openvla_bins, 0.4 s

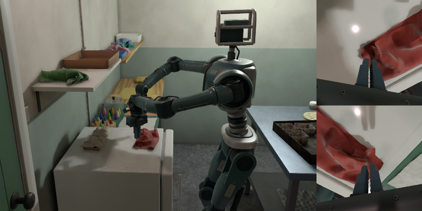R -97 101 1896, 0 95 31, -72 -22 66, 6. L -116 169 1710, 0 95 32, 81 -19 56, 5. Base. Camera 773, 0 -95 -32

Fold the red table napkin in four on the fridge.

126 131 128 128 121 125 23 126 130 131 128 139 131 21 128 128 128
